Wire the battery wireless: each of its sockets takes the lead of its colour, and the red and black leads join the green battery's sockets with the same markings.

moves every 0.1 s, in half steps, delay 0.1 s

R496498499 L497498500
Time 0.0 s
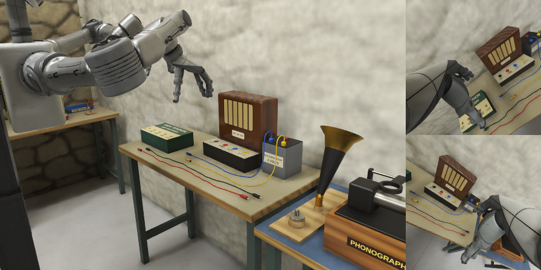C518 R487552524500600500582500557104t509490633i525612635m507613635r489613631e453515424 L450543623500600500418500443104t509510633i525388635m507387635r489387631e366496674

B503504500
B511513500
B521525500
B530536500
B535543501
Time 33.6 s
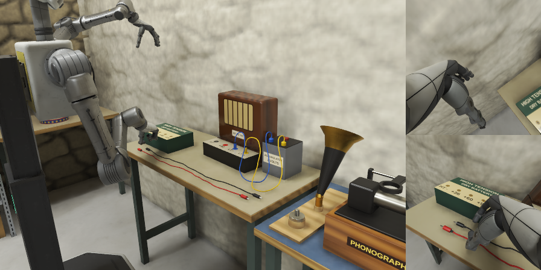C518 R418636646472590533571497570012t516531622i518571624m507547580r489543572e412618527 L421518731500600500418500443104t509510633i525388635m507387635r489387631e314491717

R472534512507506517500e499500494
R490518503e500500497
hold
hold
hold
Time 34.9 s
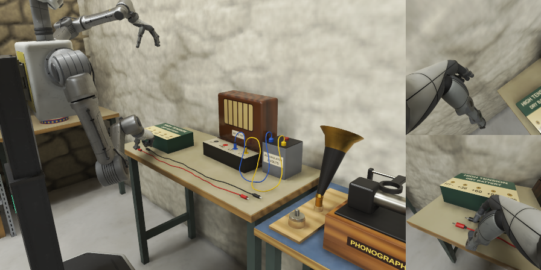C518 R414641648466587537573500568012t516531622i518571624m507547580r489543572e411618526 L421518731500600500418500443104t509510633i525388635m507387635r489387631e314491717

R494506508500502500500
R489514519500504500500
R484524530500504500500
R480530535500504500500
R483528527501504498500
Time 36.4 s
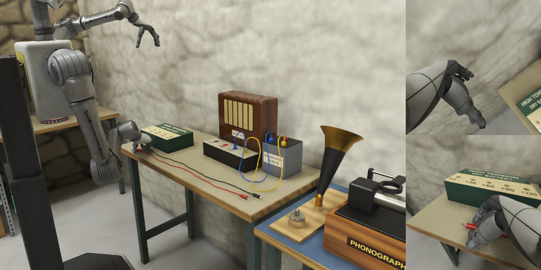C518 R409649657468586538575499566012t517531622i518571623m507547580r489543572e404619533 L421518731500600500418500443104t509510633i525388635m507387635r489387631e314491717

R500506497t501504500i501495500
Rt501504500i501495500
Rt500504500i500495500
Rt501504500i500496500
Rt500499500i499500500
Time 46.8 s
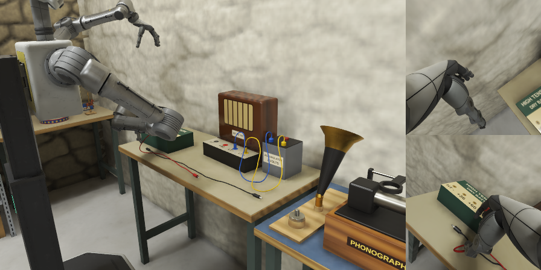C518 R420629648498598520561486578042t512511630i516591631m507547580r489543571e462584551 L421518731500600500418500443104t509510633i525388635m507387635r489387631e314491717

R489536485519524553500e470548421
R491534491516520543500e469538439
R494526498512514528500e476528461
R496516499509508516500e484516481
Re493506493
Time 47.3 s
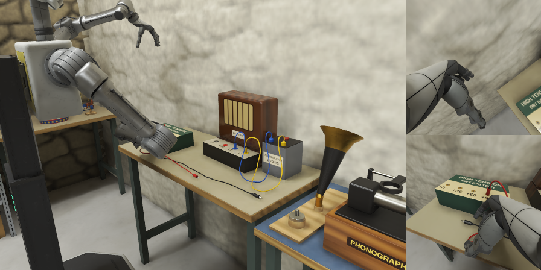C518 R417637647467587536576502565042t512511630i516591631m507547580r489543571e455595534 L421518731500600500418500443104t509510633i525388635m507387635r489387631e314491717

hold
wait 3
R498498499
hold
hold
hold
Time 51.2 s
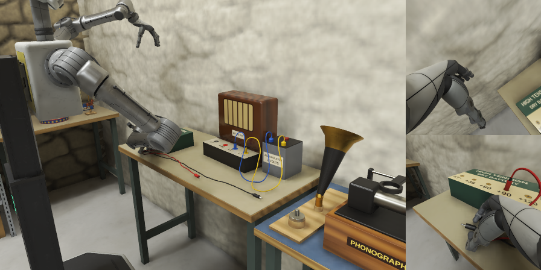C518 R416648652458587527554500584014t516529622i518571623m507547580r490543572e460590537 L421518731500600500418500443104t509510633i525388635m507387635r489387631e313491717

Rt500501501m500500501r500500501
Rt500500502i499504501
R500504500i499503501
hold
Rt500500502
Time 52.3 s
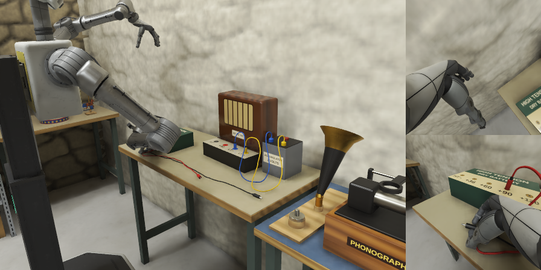C518 R416649652458586527554500584005t517535622i519565623m507547580r489543571e459590537 L421518731500600500418500443104t509510633i525388635m507387635r489387631e314491717

Ri500496501
Rt500503501i500496501
Rt500503499i500496498
Rt501515495i502485492m500500497r500500497
Rt503525489i505477485
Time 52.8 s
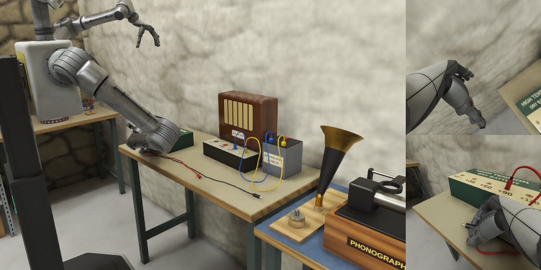C518 R416649652458586527554500584001t518537622i519562623m507547580r489543571e459590537 L421518731500600500418500443104t509510633i525388635m507387635r489387631e314491717

Rt503528488i506475484m500500496r500500497
R500502497t503527488m500500497r500500497
R500496497t503526488m500500497r500500497
R500490497t503526488m500500497r500500497
R501474491t503524489i505478486m500500497r500501497
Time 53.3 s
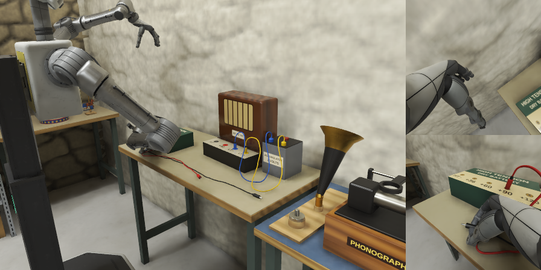C518 R416648652458587527554500584000t518539621i519560622m507547574r489543566e459590537 L421518731500600500418500443104t509510633i525388635m507387635r489387631e314491717

R503460485t502519492i504482490m500500497r500501497
R504458483t501514495i502487494m500500497r500501497
R504466483t501512496i502489495m500500497r500501497
R502480490t501512496m500500497
Rt501513496i502488494m500501498r500501499
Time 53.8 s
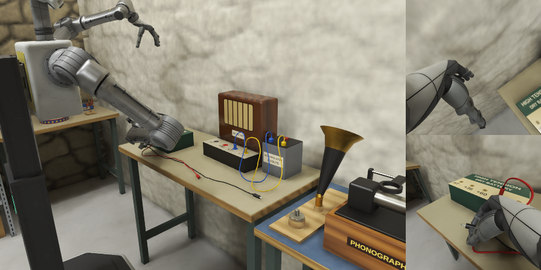C518 R417640649458586527554500584000t518539622i519561624m507547570r489545561e463587534 L421517731500600500418500443104t509510633i525388635m507387635r489387631e313491717

R500498497t501513495r500502499
Rt501513495m500501499
R498496499t501513495i502487493
R494486505500498497500t501513495i503487493e509488519
R487472515t501513495e511482532
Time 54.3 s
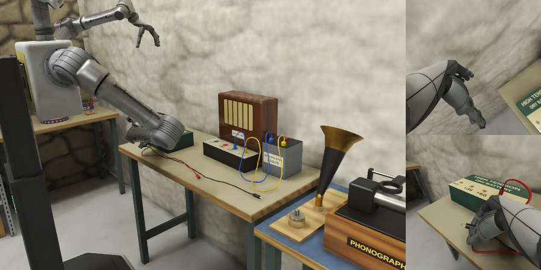C518 R417640649458587527554500584000t518539622i519561624m507549568r489547560e463586534 L421518731500600500418500443104t509510633i525388635m507387635r489387631e313491717

R478448531500496493500t501513495e514474554
R470424547498496489500t501513495e514466578
R462404561499494484500t501514495i501485492e514452602
R462396568499492480500t501514495e512438616
R466392574497490476500t502517493i502483490e507424622
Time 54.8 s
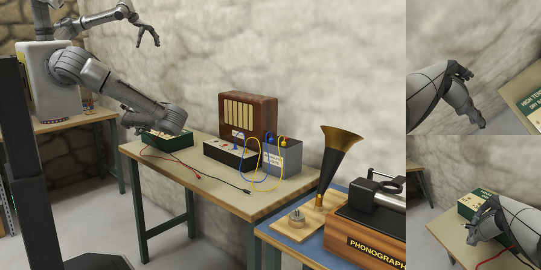C518 R411623660465590525551496586000t518539622i520561624m507549567r489547560e466579550 L421518731500600500418500443104t509510633i525388635m507387635r489387631e313491717

R472392575497490473500t501514494i502486492e500412625
R473390577497488473500t501514494e491404621
R475390578498488472500t501513495i503487493e483396615
R474390579498488472500t501514495i503486492e473392608
R474390579498488472500t501513495i503486493e467388599
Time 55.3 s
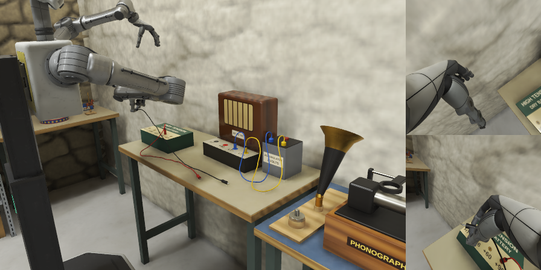C518 R404594683487597519539487591000t518539622i520561624m507549567r489547560e464551586 L421518731500600500418500443104t509510633i525388635m507387635r489387631e314491717

R473390577500488473500t501513495i502487493e460390589
R474392575500488473500t501516494i502484491
R477400572499488470500t501519492i502482489
R480416564499488467500t502521491i502480487
R489456544499484460500t502524489i503477485
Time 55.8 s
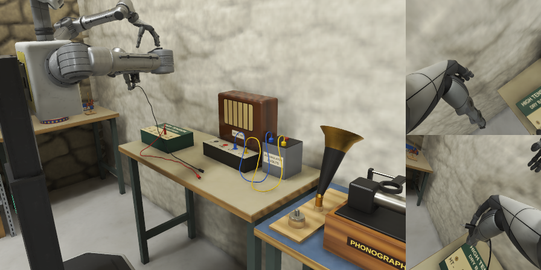C518 R399571700508598517526482595000t518539622i520561624m507549567r489547560e454530602 L421518731500600500418500443104t509510633i525388635m507387635r489387631e314491717

R500504517498480454500t502526487i505475483
R512556489496478446500t503527486i506474482e479488517 Le504500501
R522592472495476441500t502525488i505477484e485506511 Le504500501
R524610463495474438500t501520491i504481488e482518512
R523616460495474438500t500516494i503485492e478530514
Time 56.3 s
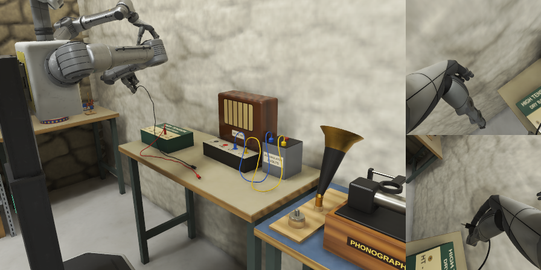C518 R404583701552583519495481598000t518539622i519560623m507549567r489547560e445522610 L421518731500600500418500443104t509510633i525388635m507387635r489387631e314490717

R525616461495474438500t500517493i503484491e483552507
R528616463494476442500t501520492i504481489e491592496
R534608475496480451500t501523490i504479487e499616480
R539602483496484461500t500518492i502483490e503624468
R538584495497488473500t500514494i502486492e504608463
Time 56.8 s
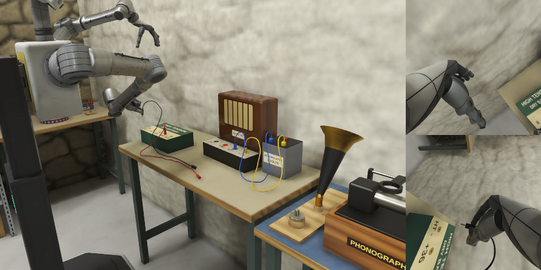C518 R412608695579555529471492595000t518539622i520560624m507549567r489547560e443538609 L421518731500600500418500443104t509510633i525388635m507387635r489387631e314491717

R532564500499492484500t500517493i503484491e501592464
R520540502t500520491i504481488e501564471
R510524500t501523490i505479487e497542483
R503508500500500500500t500522490e497520493
Rt499516493i503484491m500501499r500500499
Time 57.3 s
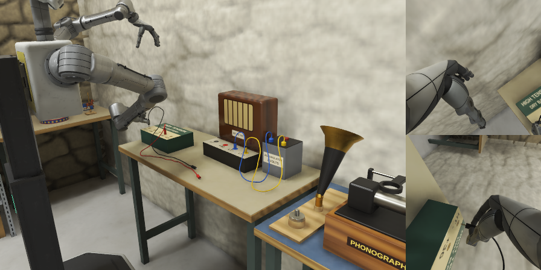C518 R418620695582547532466497594000t518539622i519560623m507549567r489547560e444558602 L421518731500600500418500443104t509510633i525388635m507387635r489387631e314491717

Rt499513495i503488493
Rt499513495
Rt499513495i500488493m500499501r500500501
Rt499513495
Rt499513495
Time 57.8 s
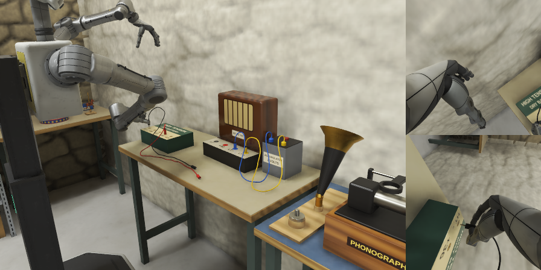C518 R418620696582547532466497594000t518539622i520560623m507549567r489547559e444559601 L421518731500600500418500443104t509510633i525388635m507387635r489387631e314491717

Rt499513495
Rt499513495
Rt499513495
Rt499513495
Rt499513495
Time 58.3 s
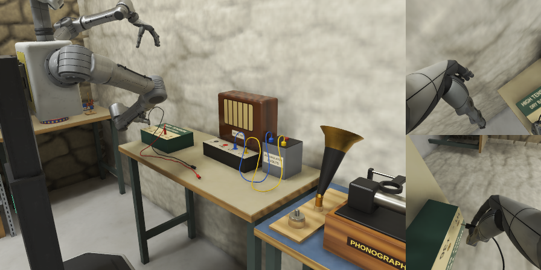C518 R418620696582547532466497594000t518539622i519560623m507548568r489547560e444559601 L421518731500600500418500443104t509510633i525388635m507387635r489387631e314491717

Rt498513495
R500502497t498513495e495510497
R500506497t498513495e496518492
R500510500t498513495e492526490
R500510500t498513495e492528490
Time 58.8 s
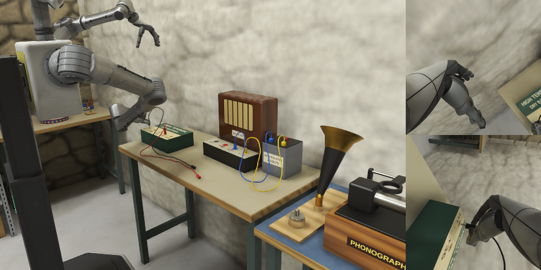C518 R418622696582547531466497594000t518539622i519560623m507548568r489547560e443562600 L421518731500600500418500443104t509510633i525388635m507387635r489387631e314491717

R500510497t498513495e492526490
Rt498513495e495522489
R500502497t498513495
Rt498516493i503485492
Rt498515494i503486493
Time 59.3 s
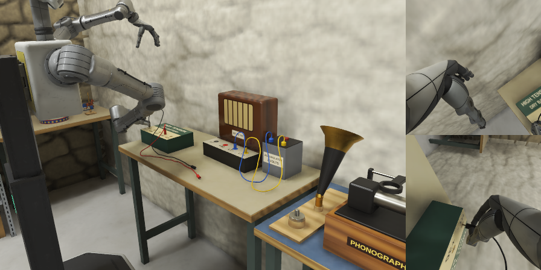C518 R418623696582547532466497594000t518539622i519560623m507548568r489547560e442566598 L421518731500600500418500443104t509510633i525388635m507387635r489387631e314491717

Rt498517493i503483491
R500502497501500498500t499522490i504479487
R501506496506500499500t500526487i503476484e496516492
R500512493507500500500t500529485i504474482e495528487
R501518496t501531484i506473481e490532486
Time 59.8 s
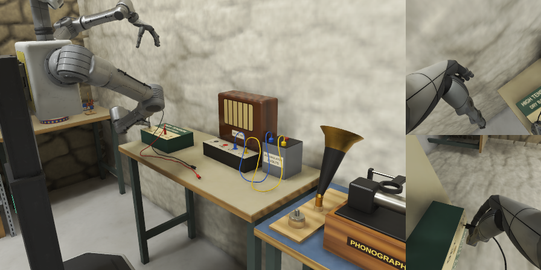C518 R418624696583546533466495594000t518539622i519560623m507548568r489547560e442567598 L421518731500600500418500443104t509510633i525388635m507387635r489387631e314491717

R500520497t501530484e488530486
R500520497t500530484e486528488
R500520497t500531484e490524490
Rt504530484e492518494
Rt504530484
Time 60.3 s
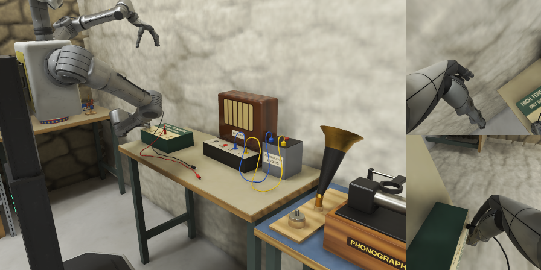C518 R418626696583545533466493594000t518539622i519559623m507548568r489547560e440574594 L421517731500600500418500443104t509510633i525388635m507387635r489387631e314491717

R501514498t504530484e495514494
R502510497t504530485e494516491
R502506497t504531485e496512492
R502504497t504530484
Rt504531484
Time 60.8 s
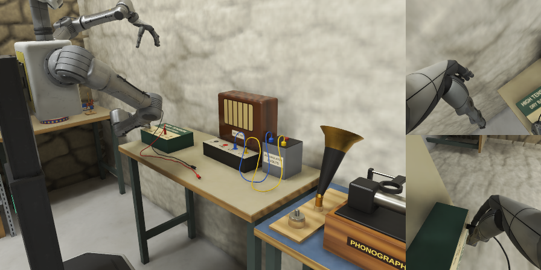C518 R418626696582546533466494594000t518539622i519559623m507548568r489547560e440576593 L421518731500600500418500443104t509510633i525388635m507387635r489387631e314491717

Rt504530484
Rt504530484
Rt504530484
Rt504530484
Rt504530484 Li498500500m499509500r500503500
Rt504530484 Li496500500m499532493r499526500
Rt504530484 Li493500500m499556471r499558481
Rt504530484 Li494500500m501550453r500561454
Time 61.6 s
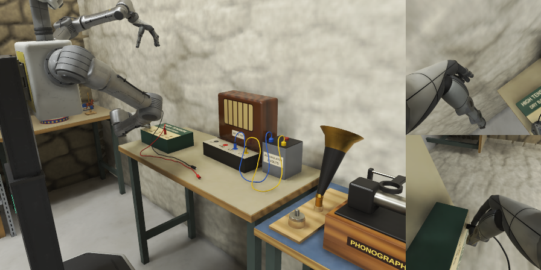C518 R418626696582546533466494594000t518539622i519559623m507548568r489547560e440576593 L421517731500600500418500443099t509510633i523387635m506402634r488396632e314491717

Rt504530484 Lm503528456r501536447
Rt504530484 Lr501511466
Rt504530484 Lm500502491r501502488
Rt504530484 Li499500500r501501493
Rt504530484
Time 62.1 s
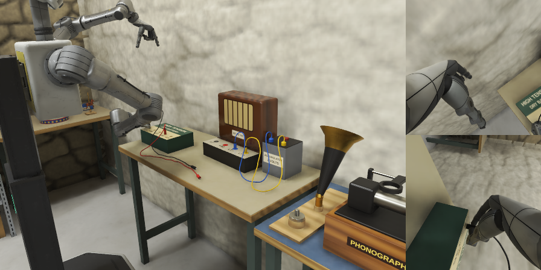C518 R418626696582546533466494594000t518539622i519559623m507548568r489547560e440576593 L421517731500600500418500443074t509510633i517388634m507452581r489457576e314491717

Rt504530484
Rt504530484
Rt504530484
Rt504530484
Rt502522490i504480487 Lt500496501i500505501
R502500497t500507498i501494497 Lt501493501i500509501
R501498496t500499500i499500500 Lt501490501i500511501
R500498497i500501500 Lt502490500i500510500
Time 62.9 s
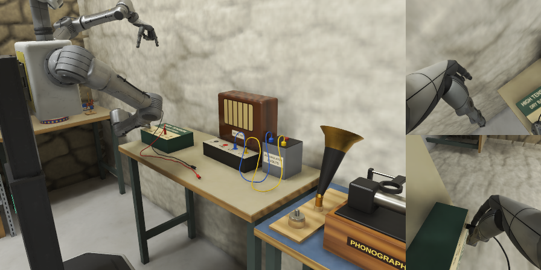C518 R418626696582546533466494594000t518538622i519560623m507548568r489547560e440576593 L421518731500600500418500443067t509506634i516394635m507453581r489457571e314491717

R498496496t500499500 Lt501491499i500510498
R490494493t500499500i500500499 Lt502491497i500510494
R484492489t500497500i500503500 Lt502491494i500510491
R475484483500502503500t499493500i499509500m500499504r500498504 Lt502491492i500509491
R477476474503504507500t498491500i498511500m500498507r500497507 L497500493t502491491i500509494
